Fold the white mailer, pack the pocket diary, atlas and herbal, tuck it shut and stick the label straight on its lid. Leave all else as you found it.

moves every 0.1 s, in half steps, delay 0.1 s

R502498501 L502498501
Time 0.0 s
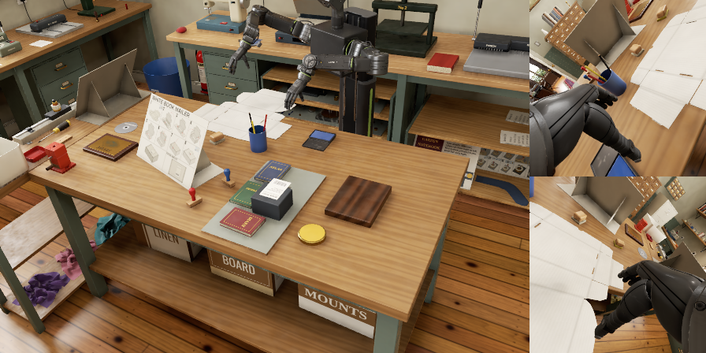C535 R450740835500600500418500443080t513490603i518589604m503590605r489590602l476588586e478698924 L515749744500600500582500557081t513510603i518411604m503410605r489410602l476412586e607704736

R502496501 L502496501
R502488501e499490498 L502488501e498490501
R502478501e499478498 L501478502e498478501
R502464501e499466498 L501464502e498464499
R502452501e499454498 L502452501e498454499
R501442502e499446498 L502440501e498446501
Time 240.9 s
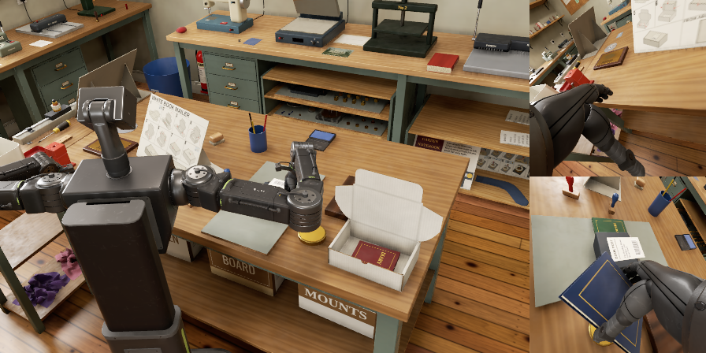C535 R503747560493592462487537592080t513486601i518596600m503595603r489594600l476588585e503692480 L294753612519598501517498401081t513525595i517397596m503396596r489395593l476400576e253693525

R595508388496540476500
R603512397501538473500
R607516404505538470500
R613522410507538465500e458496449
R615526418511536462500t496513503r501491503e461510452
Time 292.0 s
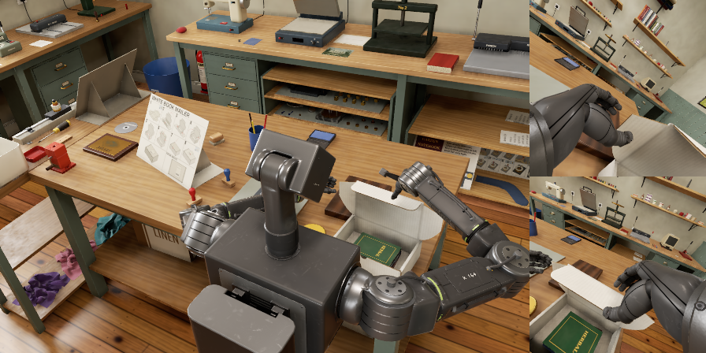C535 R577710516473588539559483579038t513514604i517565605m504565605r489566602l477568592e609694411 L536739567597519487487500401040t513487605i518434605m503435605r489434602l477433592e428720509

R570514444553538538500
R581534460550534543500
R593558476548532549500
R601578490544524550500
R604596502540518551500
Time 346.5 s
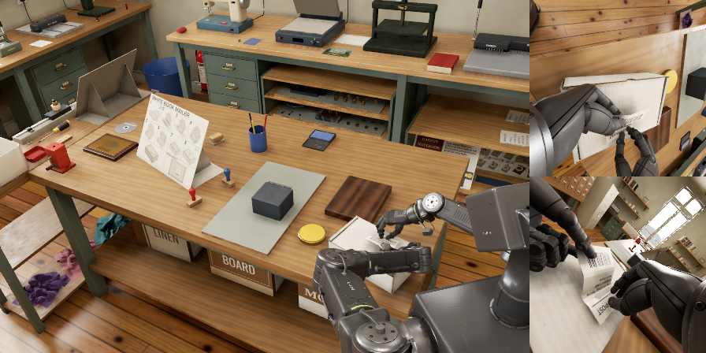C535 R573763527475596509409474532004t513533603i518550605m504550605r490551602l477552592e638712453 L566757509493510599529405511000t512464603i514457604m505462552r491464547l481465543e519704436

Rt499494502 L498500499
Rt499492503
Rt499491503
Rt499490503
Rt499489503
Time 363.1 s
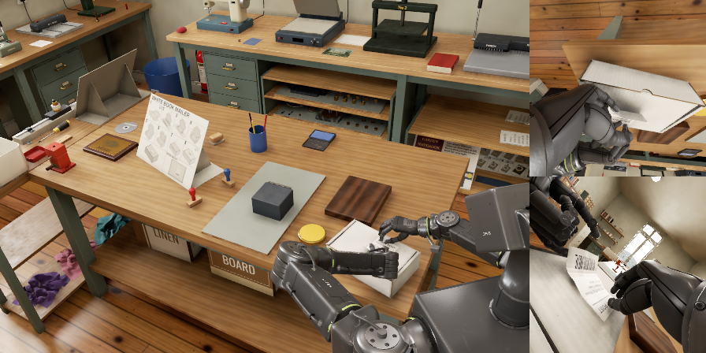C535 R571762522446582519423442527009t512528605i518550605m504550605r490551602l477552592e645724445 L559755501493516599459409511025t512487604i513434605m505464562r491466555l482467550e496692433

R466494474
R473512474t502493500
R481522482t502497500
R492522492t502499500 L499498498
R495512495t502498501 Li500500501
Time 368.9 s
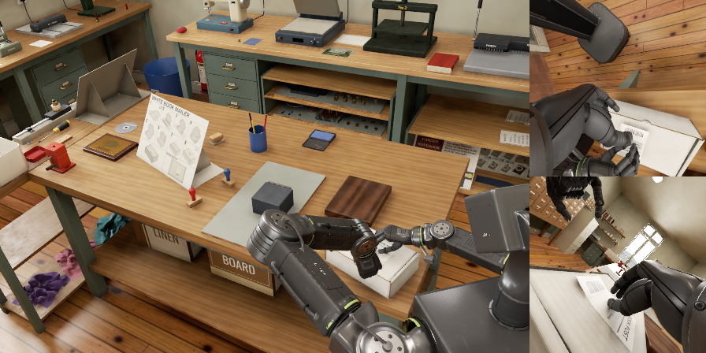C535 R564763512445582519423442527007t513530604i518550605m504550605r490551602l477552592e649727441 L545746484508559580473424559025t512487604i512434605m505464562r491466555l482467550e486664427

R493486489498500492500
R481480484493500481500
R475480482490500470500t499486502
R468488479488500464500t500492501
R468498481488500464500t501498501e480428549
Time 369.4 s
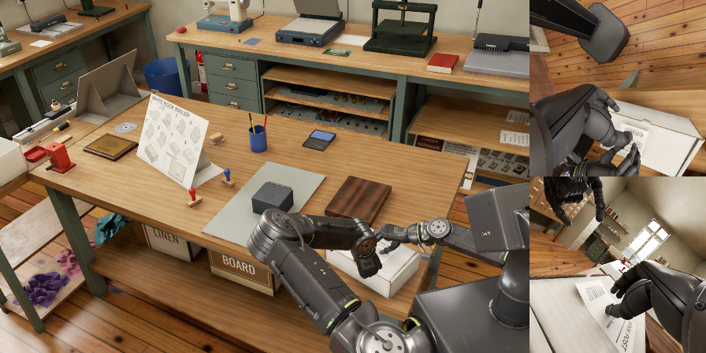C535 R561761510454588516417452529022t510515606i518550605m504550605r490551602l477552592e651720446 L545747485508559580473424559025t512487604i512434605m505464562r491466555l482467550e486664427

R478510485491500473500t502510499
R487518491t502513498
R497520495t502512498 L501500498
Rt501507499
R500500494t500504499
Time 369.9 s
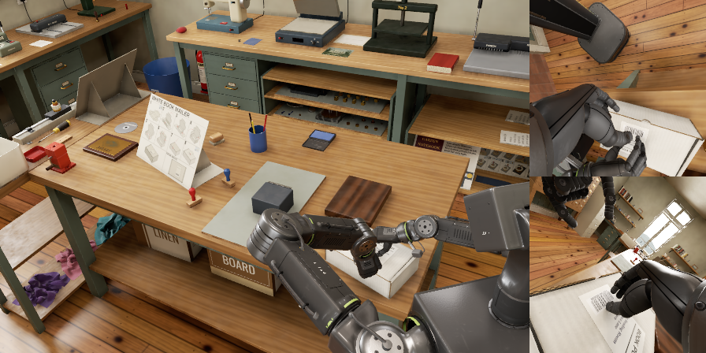C535 R558763509467594511411465531010t513527604i518550605m504550605r490551602l477552592e648714450 L545746485508559580473424559025t512487604i512434605m505464562r491466555l482467550e486664427

R497488490t500502500
R495482472
R497482455t500499500
R498496453t500499500
R499512465500500500500
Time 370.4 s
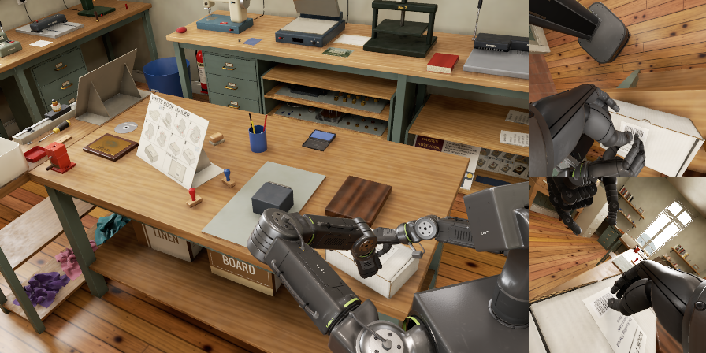C535 R558761505467594511411465531007t512530604i518550605m504550605r490551602l477552592e652713450 L545747485508559580473424559025t512487604i512434605m505464562r491466555l482467550e486664427

R499518482
hold
R496498499
R491482506
R477476523t500499501
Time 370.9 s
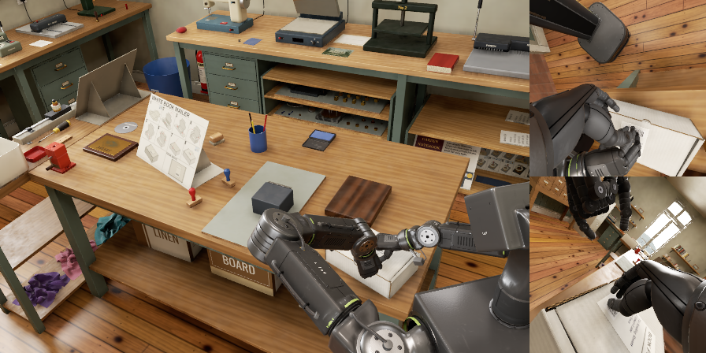C535 R557763502467594511411466531008t512529604i518550605m504550605r490551602l477552592e652713450 L545747485508559580473424559025t512487604i512434605m505464562r491466555l482467550e486664427

R464478536
R459494540
R464508534
R475518521
R488520509
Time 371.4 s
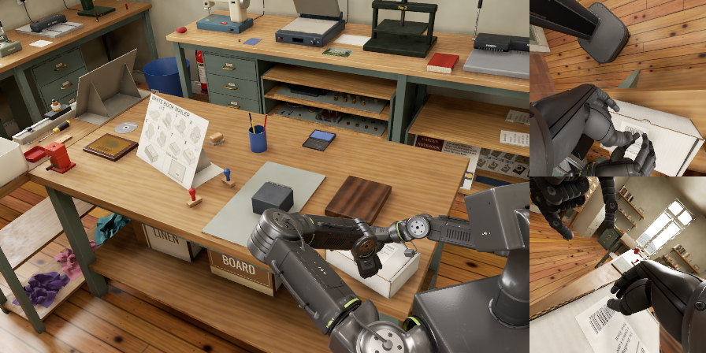C535 R551762509467594511411466531009t512529605i518550605m504550605r490551602l477552592e642714452 L545747485508559580473424559025t512487604i512434605m505464562r491466555l482467550e486664427

R496510501
R503494497
R516478492t500499500e522482507
R534462487e545474507
R547454482
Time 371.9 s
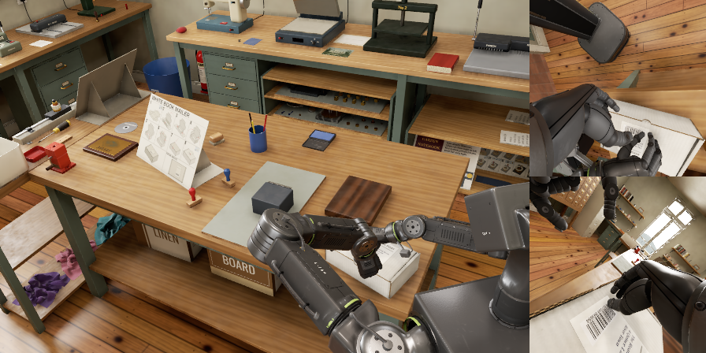C535 R551762509467594511411466531008t512529605i518550605m504550605r490551602l477552592e643713452 L545747485508559580473424559025t512487604i512434605m505464562r491466555l482467550e486664427

R550454479
R539466482
hold
hold
hold
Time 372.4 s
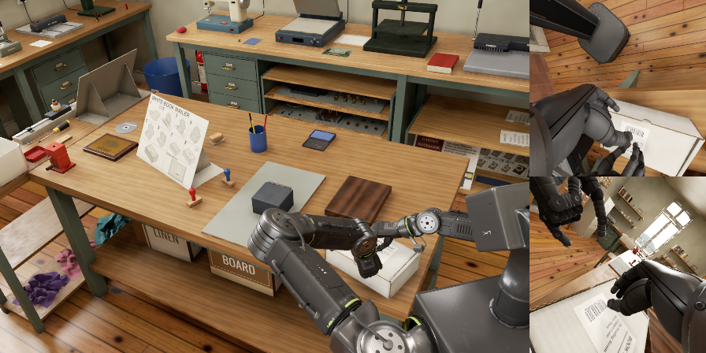C535 R559755507467594511411465531009t512528605i518550605m504550605r490551602l477552592e652709452 L545746485508559580473424559025t512487604i512434605m505464562r491466555l482467550e486664427

hold
hold
R501470498t500497500i500503500m500503500r500503500l500503500 L500486492t500503500i500497500
R503440497t500492500i500509500m500509500r500508500l500509500 L500474485t500509500i500492500
R509410494t500486500i500514500m500513500r500512500l500511500 L499462480t500514500i500487500
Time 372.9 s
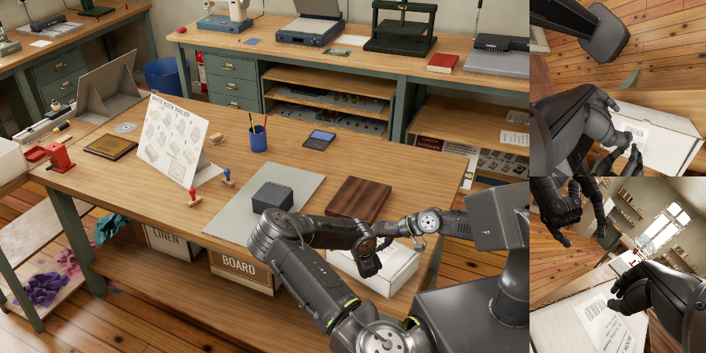C535 R559753507467594511411465531011t512527605i518551605m504551605r490552602l477553592e653708452 L545746484508559580473424559027t512488604i512433605m505464562r491466555l482467550e486663426

R516394492t500483500i500517500m500514500r500516500l500513500 L498458476t500517500i500484500
R524386488t500482500i500518501m500515501r500518500l500515500e534442510 L498458476
R526382487t500481499i500518500m500518500r500517500l500516498e533440508 L498456476
R528380487t500483500i500513500m500519500r500517500l500515496e534440504 L500456475
R528382489i500509500l500510496e528444503 L498456478
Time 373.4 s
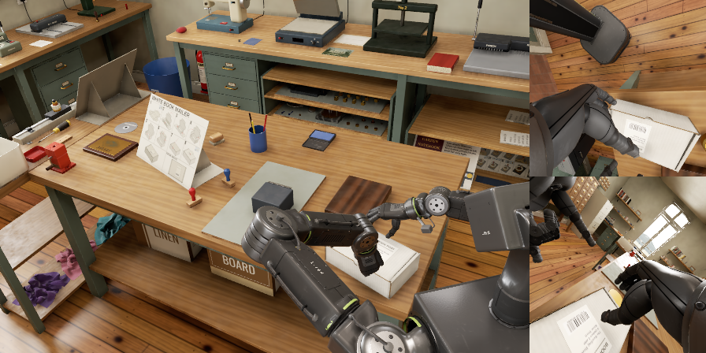C535 R562733505467594512411465531061t512502605i518578606m503575606r490577602l477576591e660697453 L544738480508559580473424559055t512506604i512415605m505464562r491466555l482467550e483658423

R526392489i500506500l500507497 L498460478
R522410488 L499464480
R514440492 L498474484
hold
R503488497
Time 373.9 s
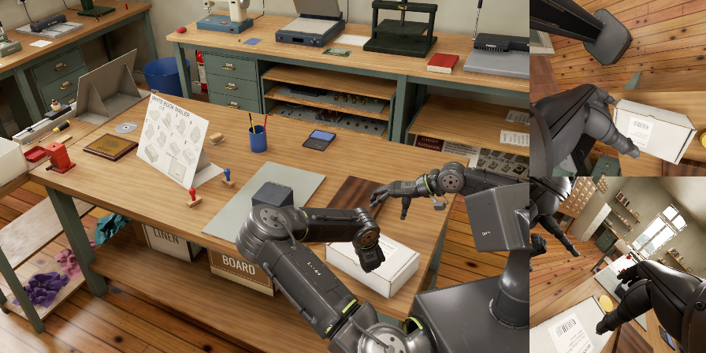C535 R566715504467594511411465531079t512494604i518586605m503585605r490585602l477585587e664689453 L544731477508559580473424559055t512506604i512415605m505464562r491466555l482467550e481655420

hold
hold
hold
hold
hold
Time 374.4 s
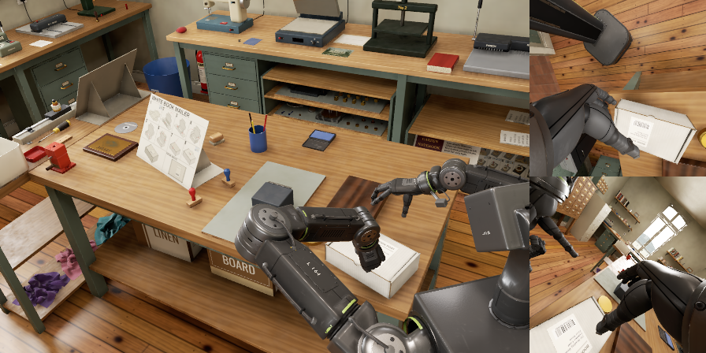C535 R567714504467594511411465531079t512494604i518586605m503585605r490585602l477585587e664689453 L544731477508559580473424559055t512506604i512415605m505464562r491466555l482467550e481655420

hold
hold
hold
hold
hold
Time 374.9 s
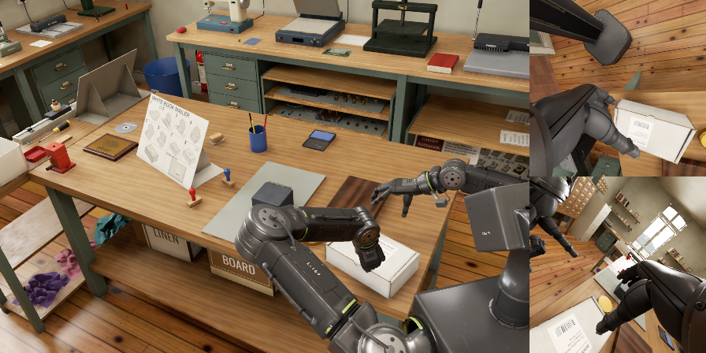C535 R567714504467594511411465531079t512494604i518586605m503585605r490585602l477585587e664689453 L544731477508559580473424559055t512506604i512415605m505464562r491466555l482467550e481655420

done
